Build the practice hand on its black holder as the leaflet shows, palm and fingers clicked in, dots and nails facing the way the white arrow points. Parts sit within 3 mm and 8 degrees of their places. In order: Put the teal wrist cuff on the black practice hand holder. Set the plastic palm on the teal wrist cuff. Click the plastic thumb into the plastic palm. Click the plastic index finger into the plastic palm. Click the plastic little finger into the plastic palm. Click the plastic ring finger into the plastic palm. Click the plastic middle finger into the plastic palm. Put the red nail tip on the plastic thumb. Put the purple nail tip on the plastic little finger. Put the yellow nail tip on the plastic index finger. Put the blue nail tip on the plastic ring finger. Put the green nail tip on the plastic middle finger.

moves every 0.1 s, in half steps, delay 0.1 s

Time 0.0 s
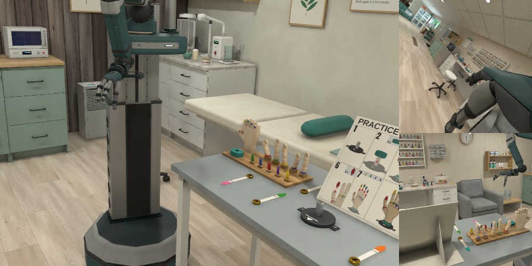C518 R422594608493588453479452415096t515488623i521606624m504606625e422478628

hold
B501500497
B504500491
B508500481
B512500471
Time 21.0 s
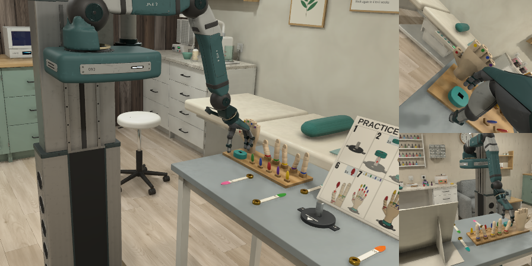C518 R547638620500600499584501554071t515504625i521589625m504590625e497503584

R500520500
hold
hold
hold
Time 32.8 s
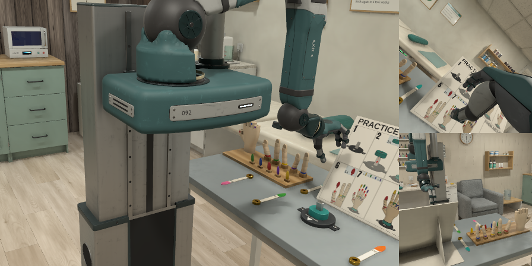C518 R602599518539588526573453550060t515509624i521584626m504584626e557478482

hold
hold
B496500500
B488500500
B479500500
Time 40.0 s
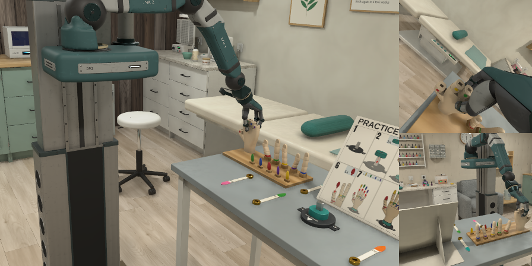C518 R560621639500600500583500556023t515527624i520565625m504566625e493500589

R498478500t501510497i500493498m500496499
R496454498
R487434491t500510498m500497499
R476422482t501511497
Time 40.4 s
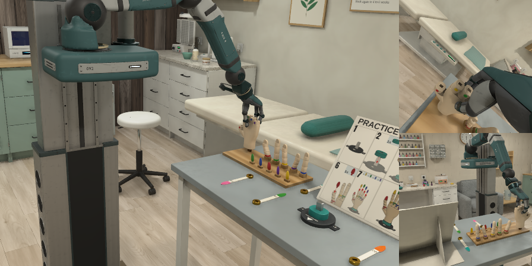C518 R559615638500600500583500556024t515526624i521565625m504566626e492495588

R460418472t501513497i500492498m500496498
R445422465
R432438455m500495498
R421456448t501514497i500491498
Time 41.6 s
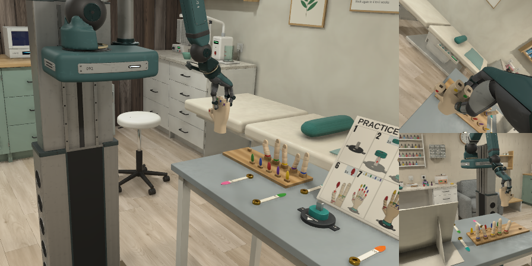C518 R527594617500600500583500556025t515526624i521565625m504566625e478459579

Rt501513497i500493498m501496499
Rt501516496i499491498m501495499
Rt501517495i499490497m500495498 B501500500
Rt501516496m500494498 B507500500
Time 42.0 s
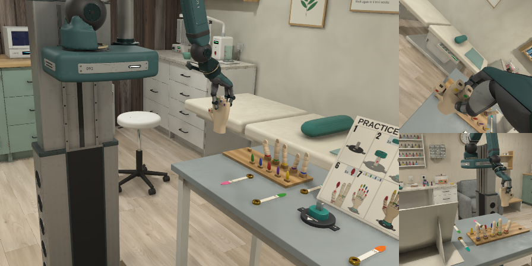C518 R527594617500600500583500556024t515527624i521565625m505566626e478459579

Rt501514497 B516500500
Rt501513497i500491498m500495498 B525500500
Rt501513497i500492498 B533500500
Rt501512497i500493498 B541500500
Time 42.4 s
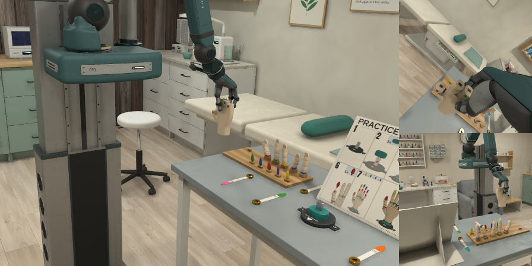C518 R531594610500600500583500556024t515527624i521565625m504566625e482459574

Rt501510498m500496499 B547500501
Rt501509498i500494499m500497499 B553500501
Ri500495499 B558500501
Rt501509498 B563500500
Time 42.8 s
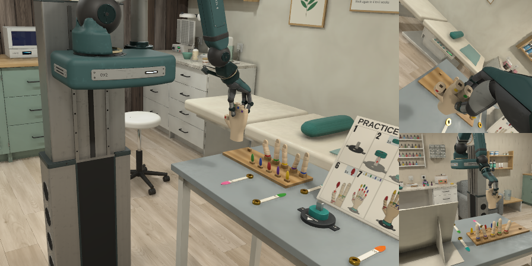C518 R543594593500600500582500557024t515526624i521565626m504566626e493459558

Rt501508498 B567500500
Rt500507499i499495499 B569500501
Ri499496499m500498499 B571500501
B571500501
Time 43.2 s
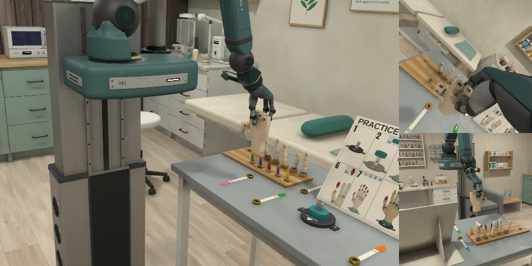C518 R559594569500600500582500557025t515526625i521565626m504566626e509459534

Rt501506498i500496499 B569500500
Ri500497499 B567500500
Rt500505499 B564500501
Rt500508498i500495498 B560500501
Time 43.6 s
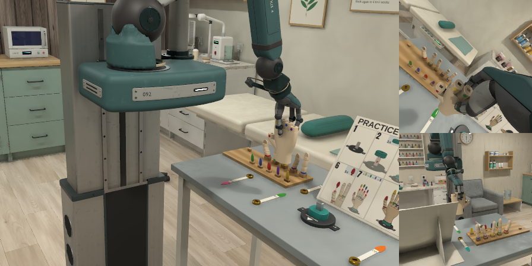C518 R576594544500600500582500557025t515526624i521566626m504566625e526459509

Rt501512497i500492498m501496499 B555500500
Rt501516496i500491497m501495498 B549500500
Rt501517496i500490497m500494498 B543500500
Rt501516496 B536500500
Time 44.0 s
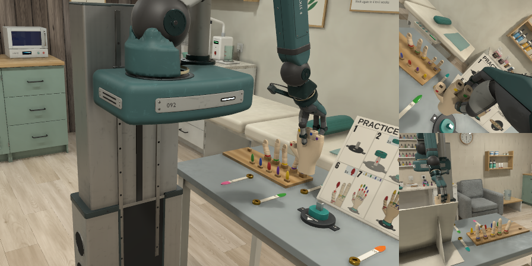C518 R589594525500600500582500557024t515527624i521565625m505566625e539459489

B528500500
Rt501514496 B519500501
Ri499491498m500495499 B510500501
Rt501513497i499492498
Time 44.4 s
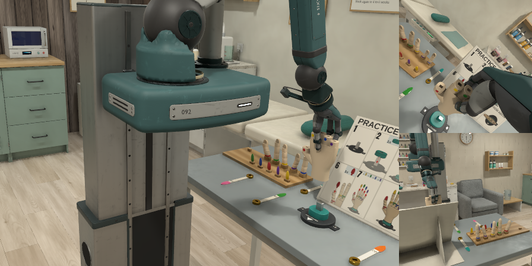C518 R595594516500600500582500557024t515527624i521565625m504566625e547459479

Rt501512497
Rt501511497i500492498m501496498
Rt501510497i500493498
Rt501509498i500494498
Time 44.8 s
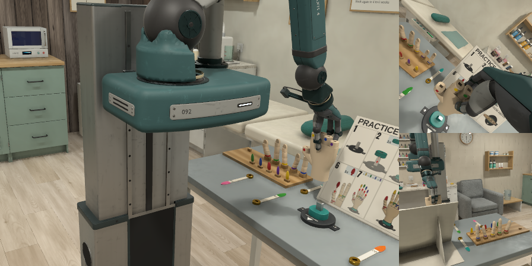C518 R595594516500600500582500557024t515526624i521565625m504566626e547459478

Rt501511498i500493498m500496499
Rt501515497i500491498m500495499
Rt501516496
Rt501514496m500495498
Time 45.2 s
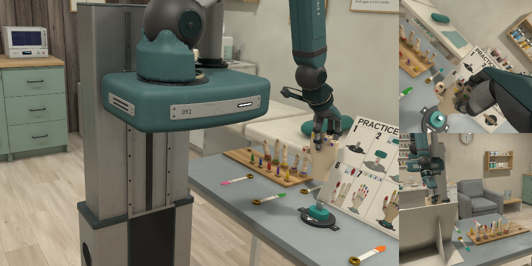C518 R595594516500600500582500557024t515527624i521565626m504566626e547459478

Rt501511497i499493498
Rt501508498i499494498m500496498
Rt501507499i499495499m500497499
hold
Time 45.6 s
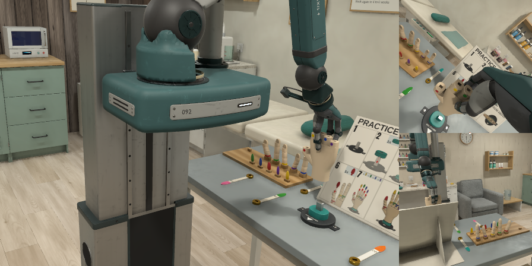C518 R595594516500600500582500557024t515526624i521565626m504565625e547459478

Rt501510498
Rt500508498
Rt500507498i500496498m500498499
Rt500505499i500496499
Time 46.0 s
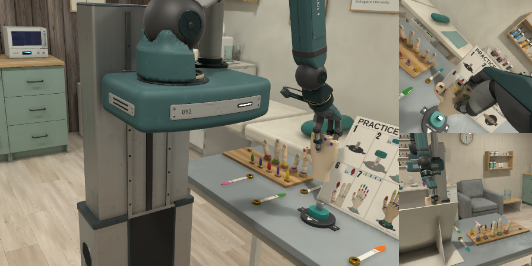C518 R595594516500600500582500557024t515526625i521565626m504566626e547459478

hold
Rt500510498i500494499m500497499
R501508494t501513497i500493498m500496499
R500530484498500498500t501512497
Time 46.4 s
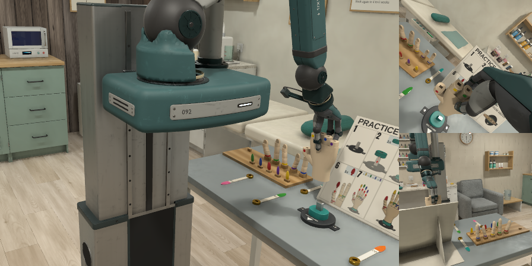C518 R595594516500600500582500557024t515526624i521565626m504566625e547459478

R500548478t501510498
R500556476498500498500t501509498i500494498
R500552480498500498500t501508498m500497499
R501538488i500495499
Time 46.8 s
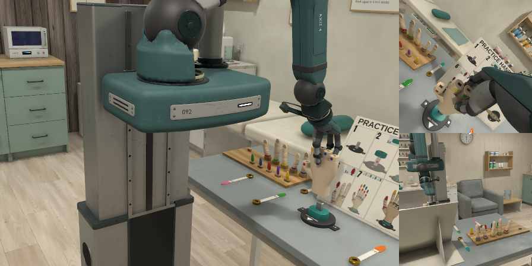C518 R595605512501600498582500557024t515526624i521565625m504566626e552466480

R501528494
R500524498t500510498i499494499
R498520500
Rt500509498
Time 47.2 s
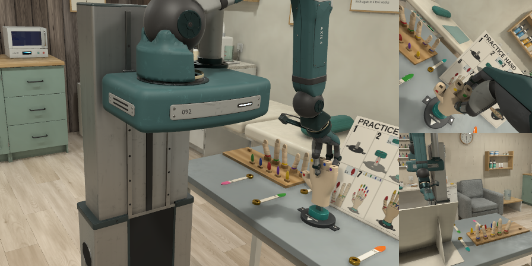C518 R595611511502600498582500557024t515526624i521565626m504566626e555472481

R498502500i500494498
Rt501507498i500495498
hold
R502502498t501513497i500492498m500496499
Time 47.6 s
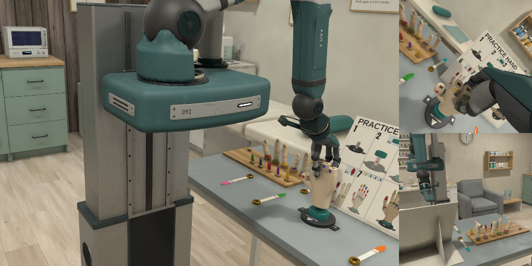C518 R595612511502600498582500557025t515526624i521565625m504566626e556474481

R505510494t502523493i499486496m500493497
R505516492500502500500t503529490i499482494m500490496
R503518494i499481493
R500516496
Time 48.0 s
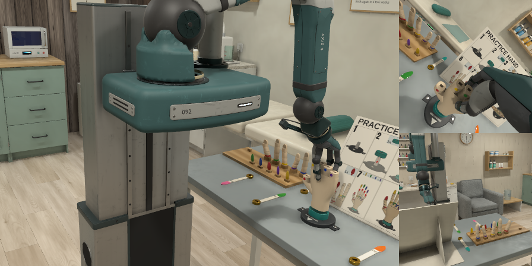C518 R596615510502600498583500556023t515528624i520565625m504565625e557476481

R500514498t502528490m501490496
R500518498
R500524498
R498526498
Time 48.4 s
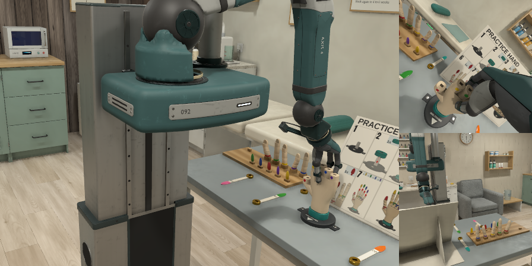C518 R596616510502600498583499556022t515527624i520564625m504565625e558478482

hold
R500524500
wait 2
R498514500
R498506498
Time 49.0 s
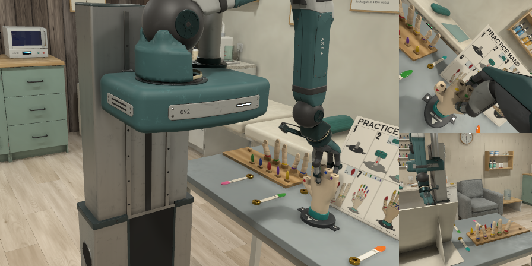C518 R596617510502600498583499556022t515527624i520564625m504564625e558478482

R498498500
R498490500
R498490500500500500500
hold
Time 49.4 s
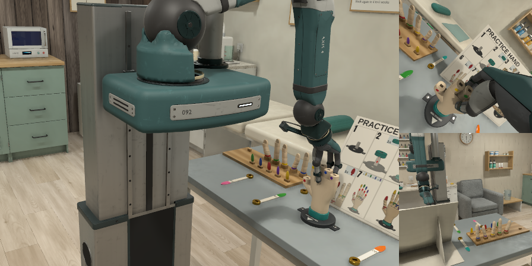C518 R596616509501600498583500556023t515527624i520564625m504565625e558477481

hold
R500492500t501515496i500490497m500495498
Rt500499500i500499500m500499500
Rt500498500i500502500m500502500
Rt500497500i500504500m500504500
Rt500491500i500511500m500511500
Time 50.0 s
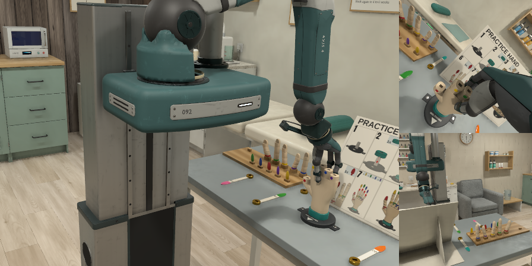C518 R596615510502600498583500556026t515525625i520566625m504566626e558476481

Rt500487500i500513500m500513500
Rt500491500
Ri501504500
hold
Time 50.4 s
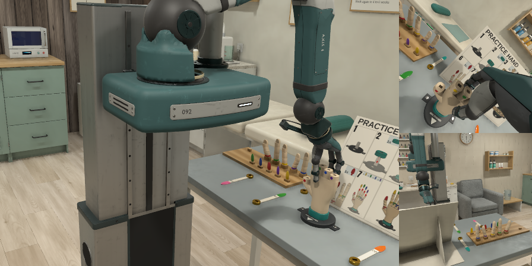C518 R596615510502600498583500556050t515514625i520579625m504579626e557476481

hold
Rt500501500
hold
R500486500
R500460500
R500440500502500498500
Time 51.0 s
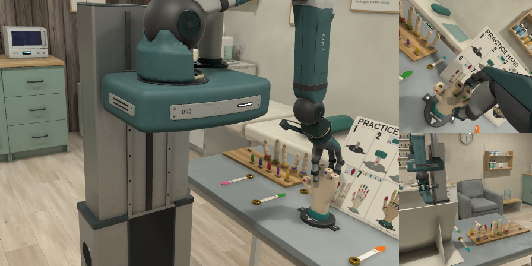C518 R596614510502600498583500556051t515514625i521579626m504580626e557475481

R500432502505500494500
R503446508507500489500
R508468517514500481500
R510486521518500476500
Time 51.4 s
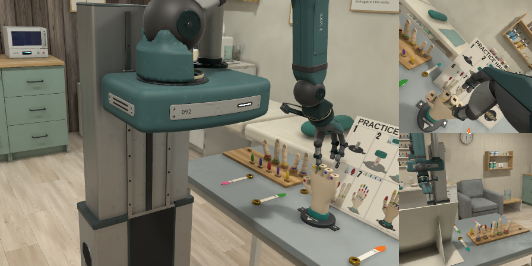C518 R597601510506600501583494556051t515514625i521579626m504580626e552465478

R510492523521498474500
R510494523521498472500
R510494521521500472500
R508496519518500476500
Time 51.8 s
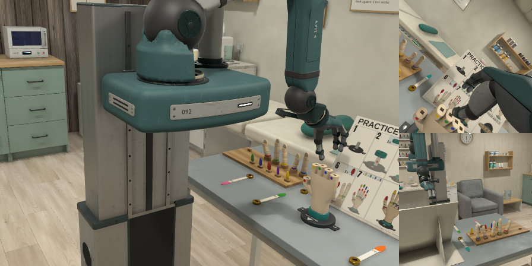C518 R600598516525595515579470554051t515514625i521579626m504580626e553469481

R507496515516500481500
R505498511511500487500
hold
hold
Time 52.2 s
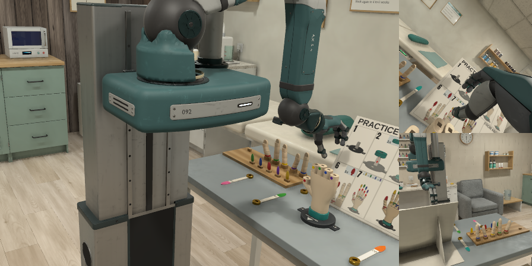C518 R602597520539589526573454550051t515514625i521579626m504580626e556476483

hold
B498500500
B491500500
B481500500
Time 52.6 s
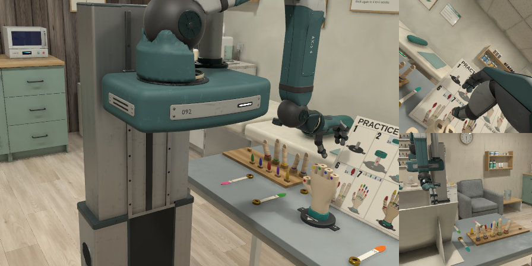C518 R602597520539588527573453550051t515514625i521579626m504580626e556476484

B471500500
B462500500
B454500500
B446500501
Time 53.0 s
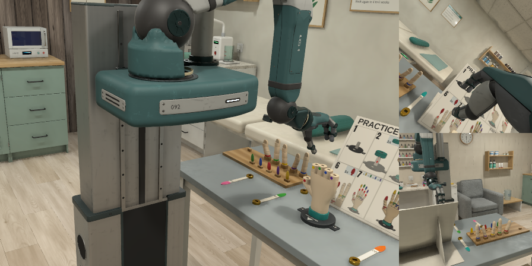C518 R596597530539588527573453550051t515514625i521579626m504580626e549476493

B441500501
B437500500
B433500500
B431500501
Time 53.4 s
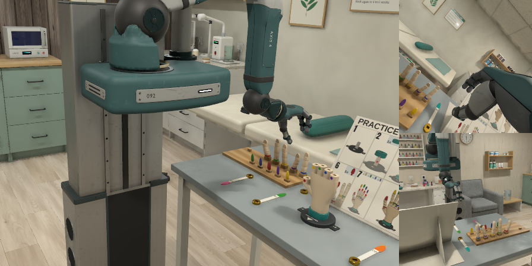C518 R581597550539588527573453550051t515514625i521579626m504580626e535476514

B432500501
B434500501
B436500500
B441500500
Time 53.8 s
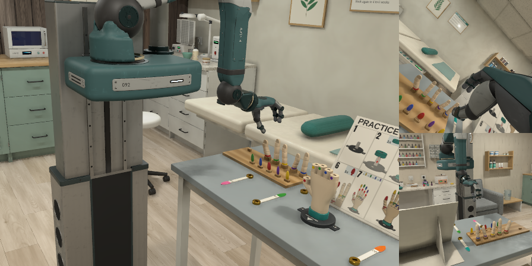C518 R564597575539588527573453550051t515514625i521579626m504580626e518476539

B447500500
B454500501
B462500501
B471500500
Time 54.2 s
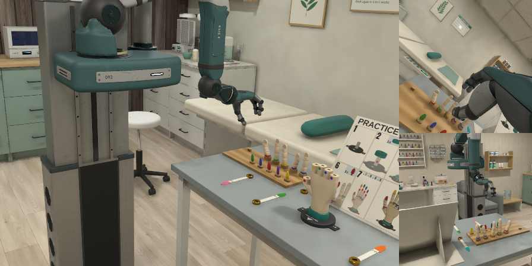C518 R551597595539588526573453550051t515514625i521579626m504580626e504476558

B481500500
B491500500
hold
hold
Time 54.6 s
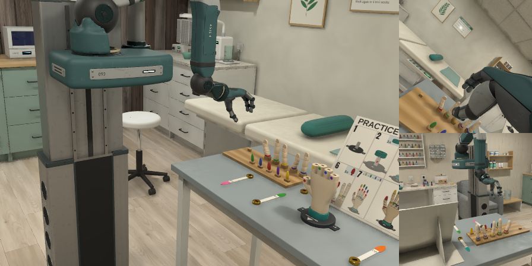C518 R545597602539588526573453550051t515514625i521579626m504580626e499476566

hold
hold
R513508511495500506500t500505500i500495500m500494500
R528516521491500511500
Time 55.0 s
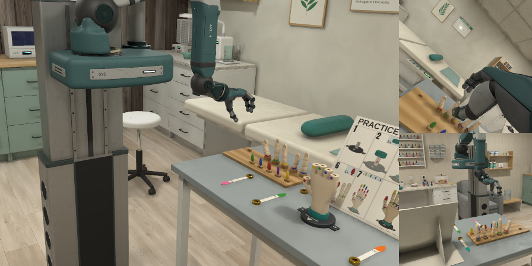C518 R546597602539588527573453550051t515514625i521579626m504580626e499476566

R539522530488500517500t500505500i500495500m500494500
R547524537486500519500t500504500i500496500m500496500
R549526539486500521500t500505499i500496499m500498499
R549526537486500521500t500502500i500498500m500499500
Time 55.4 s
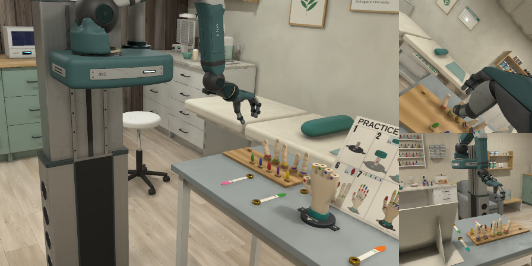C518 R553602608528594519577466554039t515520625i521573626m504573626e500477566

R551528537486500521500
R551528539486498519500
R549528537486498519500
R547526535486500519500
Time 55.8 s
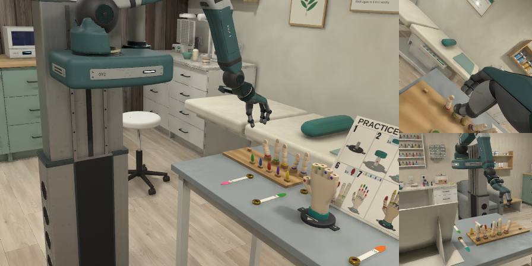C518 R564609616513599509581484557035t515522625i521571626m504572626e502484568

R539522530488500517500
R528516523491500511500
R513508511495500506500
hold
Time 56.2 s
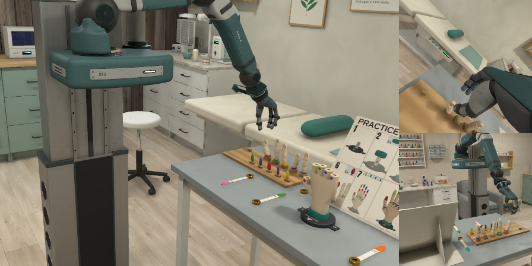C518 R572614622501600500582500558035t515522625i521571626m504572626e504494570

R500498498
hold
hold
hold
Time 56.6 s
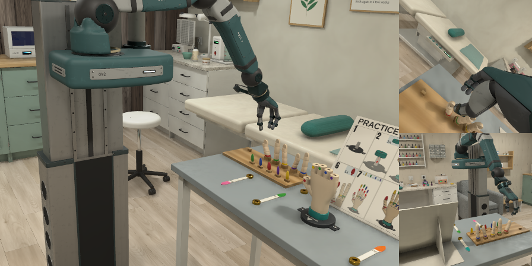C518 R572614622500600500582500558035t515522625i521571626m504572626e504495570

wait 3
R502526496
R503554492500502500500
R503564492
R502556496
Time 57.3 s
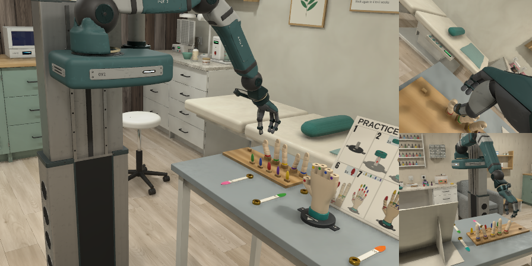C518 R573620621500600500582501557035t515522625i521571626m504572626e505499570

R500548498
R498540498
R498524498
hold
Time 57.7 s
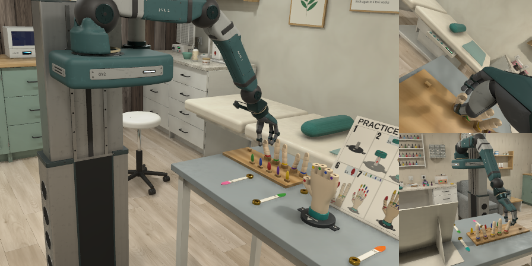C518 R573631621500600500582501557035t515522625i521571626m504572626e506509570

hold
hold
Rt501510500i500495501m500494501
hold
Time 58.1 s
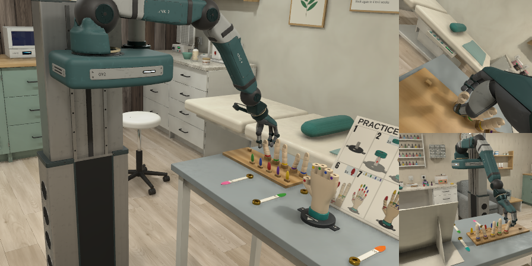C518 R573632621500600500582500557035t515522625i521571626m504572626e506510570

Ri500494500m500493500
Ri500494499m500494499
Rm500496499
hold
